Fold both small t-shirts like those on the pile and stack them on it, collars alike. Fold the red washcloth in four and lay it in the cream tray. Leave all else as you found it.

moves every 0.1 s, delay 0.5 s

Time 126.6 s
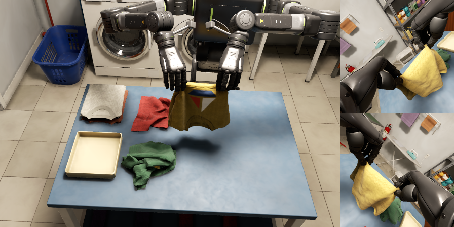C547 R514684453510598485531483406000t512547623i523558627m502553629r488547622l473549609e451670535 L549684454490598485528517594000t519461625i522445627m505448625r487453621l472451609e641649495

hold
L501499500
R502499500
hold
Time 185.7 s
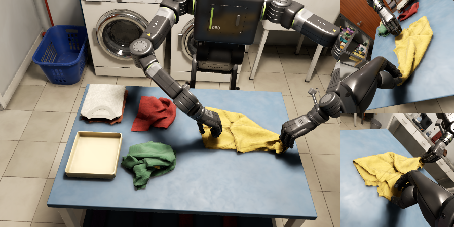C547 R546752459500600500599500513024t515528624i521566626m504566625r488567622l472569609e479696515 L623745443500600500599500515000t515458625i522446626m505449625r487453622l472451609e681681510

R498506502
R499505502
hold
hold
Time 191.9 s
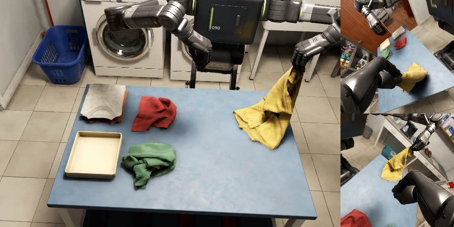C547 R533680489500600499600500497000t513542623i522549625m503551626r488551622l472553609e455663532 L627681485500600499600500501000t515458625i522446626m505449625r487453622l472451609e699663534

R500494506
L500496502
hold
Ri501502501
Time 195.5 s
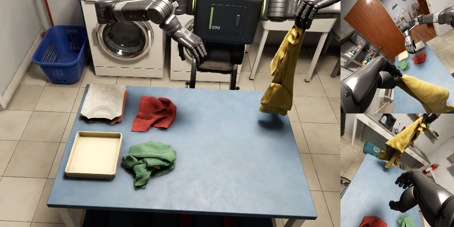C547 R527691497512599495591487461052t514513624i521580625m504580626r488580621l473583609e441670552 L610636478476597495595525518000t515458625i522445626m505449625r487453622l472451609e687646524

R495514498497509496500 L479483478498495507500
R496512499497508496500 L482485480498496506500
R497510500498506497500 L484488484498497505500
R498507500499505498500 L488492487498497504500
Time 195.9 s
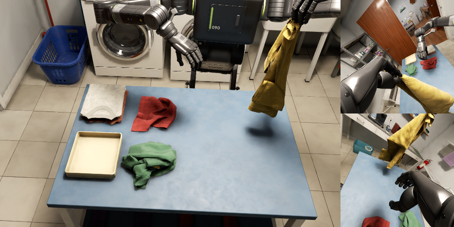C547 R526697496516598491586482452052t514513624i521580625m504580626r488580621l473583609e439674559 L603628470469595492592532523000t515458624i522445626m505449625r487453622l472451609e680642519

R499504500499503499500 L491494491
R500502500499502499500 L496496495
L499498499500500501500
L501499501
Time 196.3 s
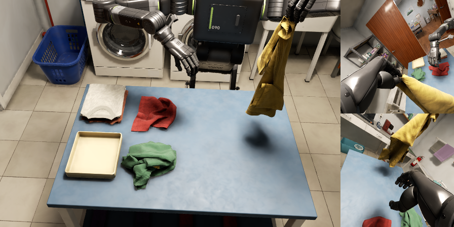C547 R524702495520597486579475444052t514513624i521580625m504580626r488580621l473583609e437676564 L595622462462592489588540527000t515458624i522445626m505449625r487453622l472451609e674638515

hold
hold
hold
hold
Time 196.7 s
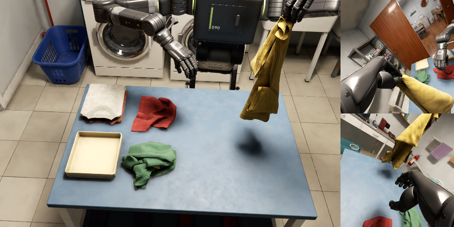C547 R523704495521597484577474441052t514513624i521580625m504580626r488580621l473583609e436676566 L593621459460591487586542528000t515458624i522445627m505449625r487453622l472451609e671638514

R501499500 L501499501
hold
hold
hold
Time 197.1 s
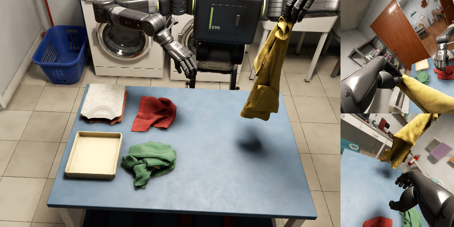C547 R524704495521597484577474441052t514513624i521580625m504580626r488580621l473583609e436676566 L593621459460591487586542528000t515458624i522445626m505449625r487453622l472451609e672638514

hold
hold
hold
hold
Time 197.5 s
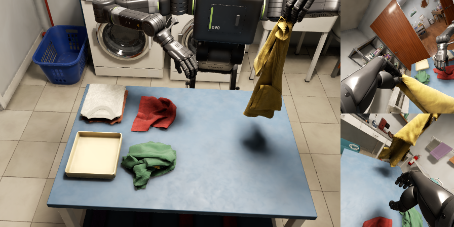C547 R524704495521597484577474441052t514513624i521580625m504580626r488580621l473583609e436676566 L593621459460591487586542528000t515458624i522445626m505449625r487453622l472451609e672638514

hold
hold
hold
hold
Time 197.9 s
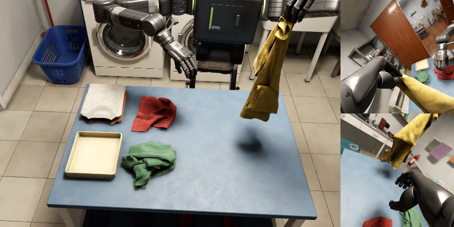C547 R524704495521597484577474441052t514513624i521580625m504580626r488580621l473583609e436676566 L593621459460591487586542528000t515458624i522445627m505449625r487453622l472451609e672638514

hold
hold
hold
hold
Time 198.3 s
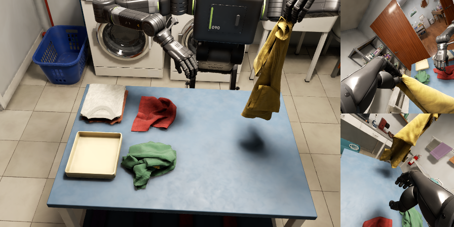C547 R524704495521597484577474441052t514513624i521580625m504580626r488580621l473583609e436676566 L593621459460591487586542528000t515458624i522445626m505449625r487453622l472451609e672638514

hold
hold
hold
hold
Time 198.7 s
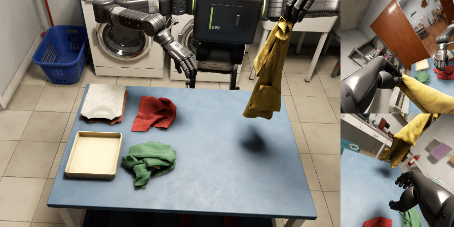C547 R524704495521597484577474441052t514513624i521580625m504580626r488580621l473583609e436676566 L593621459460591487586542528000t515458624i522445626m505449625r487453622l472451609e672638514

hold
hold
hold
hold
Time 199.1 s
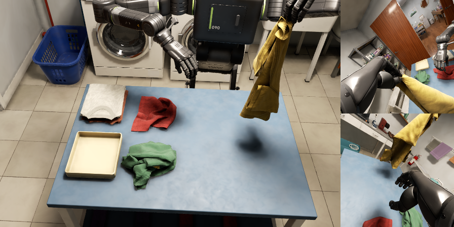C547 R524704495521597484577474441052t514513624i521580625m504580626r488580621l473583609e436676566 L593621459460591487586542528000t515458624i522445626m505449625r487453622l472451609e672638514

hold
hold
hold
hold
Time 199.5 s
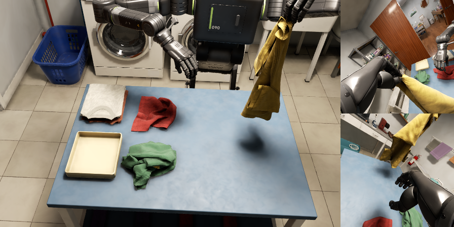C547 R524704495521597484577474441052t514513624i521580625m504580626r488580621l473583609e436676566 L593621459460591487586542528000t515458624i522445626m505449625r487453622l472451609e672638514

hold
hold
hold
hold
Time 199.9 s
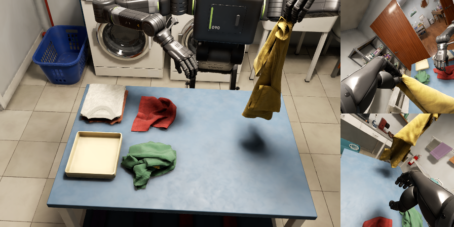C547 R524704495521597484577474441052t514513624i521580625m504580626r488580621l473583609e436676566 L593621459460591487586542528000t515458624i522445627m505449625r487453622l472451609e672638514

hold
hold
R501498498502501499500t501504500i500497500m500496499r500497500l500496500
R501496493504502498500t501506500m500498499r500496500
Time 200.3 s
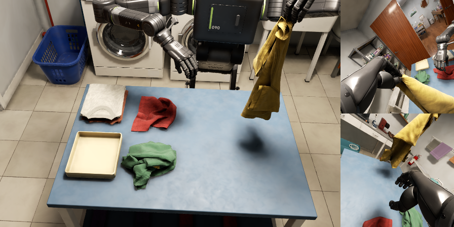C547 R524704495521597484577474441052t514513624i521580625m504580626r488580621l473583609e436676566 L593621459460591487586542528000t515458624i522445626m505449625r487453622l472451609e672638514

R502494488506503497500t501518498i499491499m500495499
R502493484508504496500t500501500i500499500m500500501
R504492479511505494500t501510498i500493499m500496499
R505491476512506492500t500493501i500503500m500500501
R507490474513507491500e510496475
R508491475513508491500
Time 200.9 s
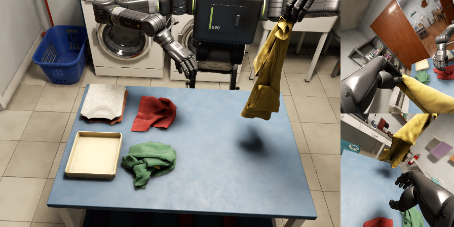C547 R524703492523597488575475439041t515521624i521576625m504577625r488577621l473579609e437676563 L593621459460591487586542528000t515458624i522445626m505449625r487453622l472451609e672638514

R509492475513508491500
R511493476512508490500m500500499
R512493477511508489500
R512494478511508489500
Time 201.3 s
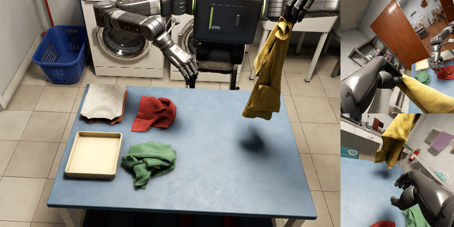C547 R526700484532595501568478430040t515520624i521575625m504576626r488577621l473579609e440676554 L593621459460591487586542528000t515458624i522445627m505449625r487453622l472451609e672638514

R513495478511509488500
R514497478511509488500
R515498479510508488500
R515498479510508487500
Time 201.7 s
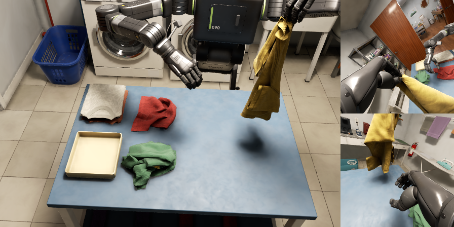C547 R530697475543590512558482421043t515518624i521576625m504576625r488577621l473579609e445676545 L593621459460591487586542528000t515458624i522445626m505449625r487453622l472451609e672638514

R515499480509509486500
R517500480509510486500
R519501482508509486500e510507488 L500499502
R522501482508509486500
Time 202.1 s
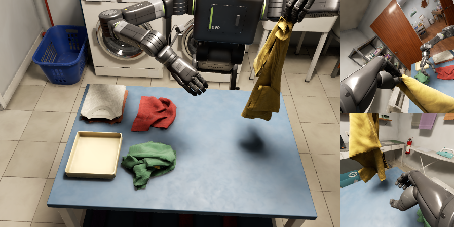C547 R536695467558579519546487412043t515518624i521576625m504576625r488577621l473579609e449678538 L593621459460591487586542528000t515458624i522445626m505449625r487453622l472451609e672638514

R524501482507509485500
R527501482507510485500
R528502483507510485500
R529502484506510485500
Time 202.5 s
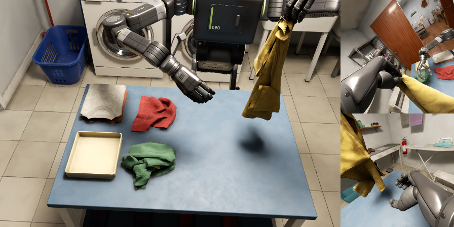C547 R544695457576562520532492406043t515518624i521576625m504576625r488577621l473579609e453682533 L593621459460591487586542528000t515458624i522445626m505449625r487453622l472451609e672638514

R526503487505509486500
R523502490503507488500
R517500493502506491500
R513501495501504494500
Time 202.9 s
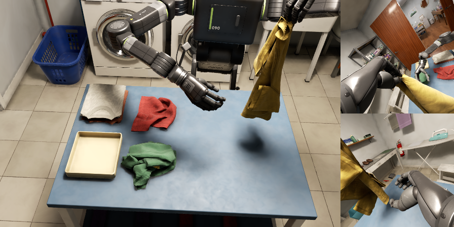C547 R553695451587547516521496402043t515518624i521576625m504576625r488577621l473579609e458685528 L593621459460591487586542528000t515458624i522445626m505449625r487453622l472451609e672638514

R506500498501502497500
hold
hold
hold
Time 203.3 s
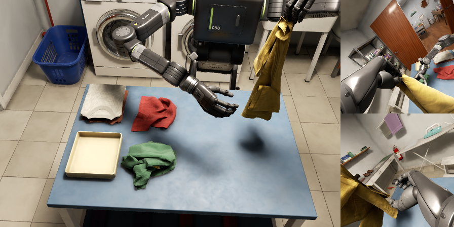C547 R563696445595530509510499400043t515518624i521576625m504576625r488577621l473579609e463689524 L593621459460591487586542528000t515458624i522445626m505449625r487453622l472451609e672638514

hold
hold
hold
hold
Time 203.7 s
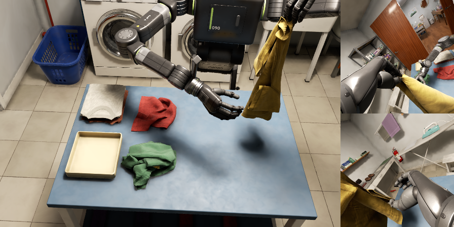C547 R565696444596526507507500400043t515518624i521576625m504576625r488577621l473579609e464689523 L593621459460591487586542528000t515458624i522445626m505449625r487453622l472451609e672638514

R502499502
R505500502
R510501502
R514503501
R518503501e510489491
R521504501e512486489
R522504501e513486489
R522505501e514489489
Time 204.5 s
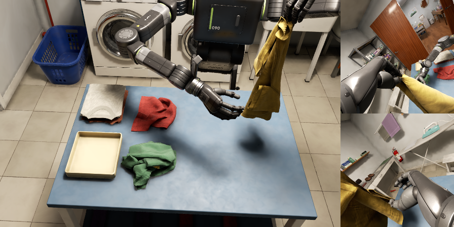C547 R568697444596526507507500400043t515518624i521576625m504576625r488577621l473579609e465688522 L593621459460591487586542528000t515458624i522445626m505449625r487453622l472451609e672638514

R519503501e514488490
R515503502e511489492
R511501502e509491494
R508501501e506493496
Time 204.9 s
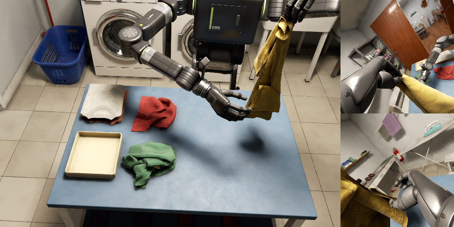C547 R576699444596526507507500400043t515518624i521576625m504576625r488577621l473579609e469684518 L593621459460591487586542528000t515458624i522445626m505449625r487453622l472451609e672638514

R505499501e505495497
Re502499499
hold
hold
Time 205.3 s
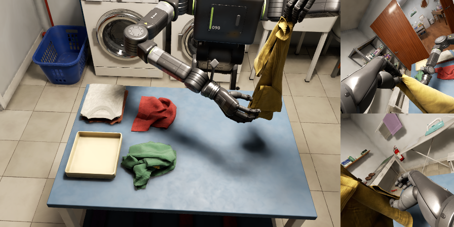C547 R581700444596526507507500400043t515518624i521576625m504576625r488577621l473579609e474680515 L594621459460591487586542528000t515458624i522445626m505449625r487453622l472451609e672638514

hold
hold
hold
hold
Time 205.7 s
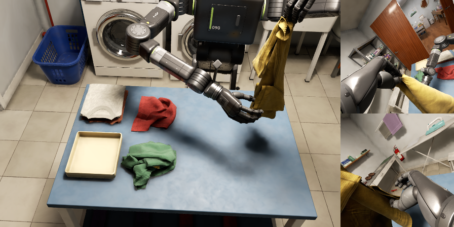C547 R583700444596526507507500400043t515518624i521576625m504576625r488577621l473579609e475679514 L593621459460591487586542528000t515458624i522445626m505449625r487453622l472451609e672638514

hold
hold
hold
hold
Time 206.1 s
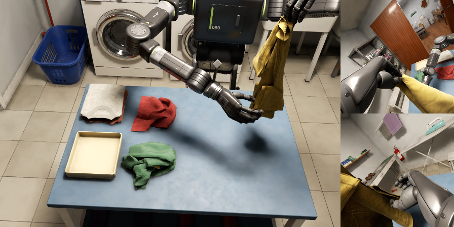C547 R583700444596526507507500400043t515518624i521576625m504576625r488577621l473579609e475679514 L593621459460591487586542528000t515458624i522445626m505449625r487453622l472451609e672638514

hold
hold
hold
hold
hold
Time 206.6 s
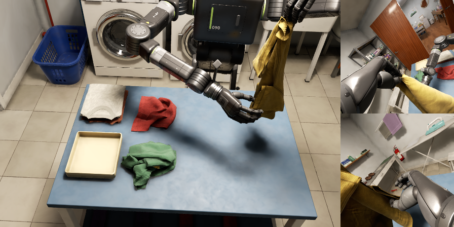C547 R583700444596526507507500400043t515518624i521576625m504576625r488577621l473579609e475679514 L593621459460591487586542528000t515458624i522445626m505449625r487453622l472451609e672638514

Rt500504500i500497500m500496500r500496500l500495500
Rt500505500i500496500r500495500l500494500
Rt500505500m500496500l500494500
Rt500504500i500497500m500496500r500495500l500495500
Rt500504500i500496500m500496500r500496500l500495500
Rt500504500m500496500r500496500l500495500
Rt500504500i500497500m500496500r500496500l500495500
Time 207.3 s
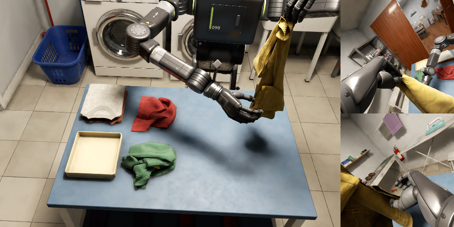C547 R583700444596526506507500400038t515521624i521574625m504573625r488573621l473575609e475679514 L593621459460591487586542528000t515458624i522445626m505449625r487453622l472451609e672638514

Rt500504500i500497501m500496501r500496500l500495500
Rt499504500i500497501m500496501r500496500l500496500
Rt499505500i500496500m500495500r500496500l500496500
Rt500504500i500494500m500494500r500496500l500496500
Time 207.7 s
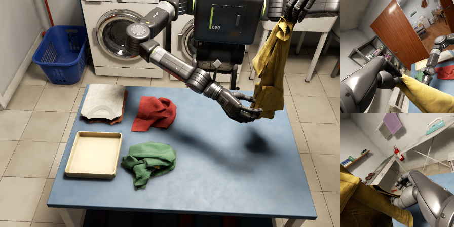C547 R583700444596526507507500400028t515525624i521569625m504568625r488568621l473568609e475679514 L593621459460591487586542528000t515458624i522445626m505449625r487453622l472451609e672638514

Rt500505500i500494500m500494500r500496500l500496500
Rt500505500i500494500m500494500r500496500l500496500
Rt500505500i500494500m500494500r500496500l500496500
Rt500505500i500494500m500494500r500495500l500496500
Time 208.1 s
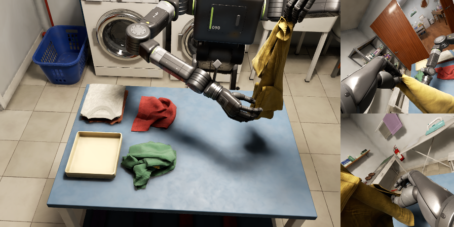C547 R583700444596526507507500400019t515530624i521566626m504563626r488563621l473563609e475679514 L593621459460591487586542528000t515458624i522445626m505449625r487453622l472451609e672638514

Rt500505500i500494500m500494500r500495500l500496500
Rt500505500i500493500m500494500r500495500l500495500
Rt500506500i500493499m500494499r500495500l500495500
Rt500508499i500493498r500495500l500495500
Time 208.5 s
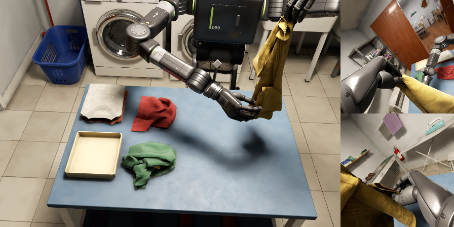C547 R583700444596526507507500400006t515536625i521558626m504555626r488558621l473558609e475679514 L593621459460591487586542528000t515458624i522445626m505449625r487453622l472451609e672638514

Rt501517494i499490497m501493497r500495500
Rt504535483i498481491m501488493
Rt507548470i497472486m502484490
R499499502t507549469i497472485m501483490
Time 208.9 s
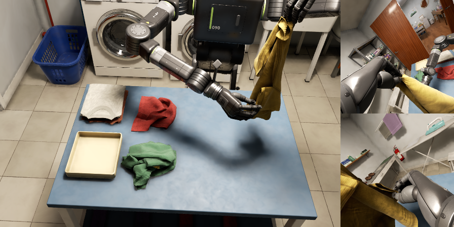C547 R583700444596526507507500400000t515538626i521553626m504550627r488552622l472552609e475679514 L593621459460591487586542528000t515458624i522445626m505449625r487453622l472451609e672638514

hold
hold
R500498503
hold
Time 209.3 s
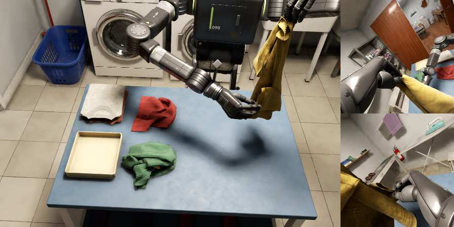C547 R583700444596526507507500400000t515539626i521552626m504550627r488547622l472549609e475679514 L593621459460591487586542528000t515458624i522445626m505449625r487453622l472451609e672638514

hold
R499499502
hold
R499499503
hold
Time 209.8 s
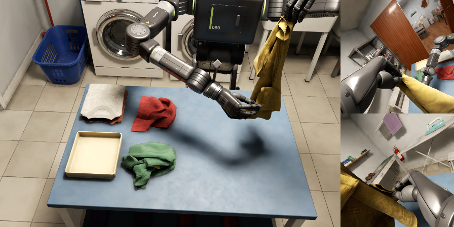C547 R583700444596526507507500400000t515541625i522552626m504550627r488547622l472549609e475678515 L593621459460591487586542528000t515458624i522445626m505449625r487453622l472451609e672638514

hold
R500499502
hold
R500499503
hold
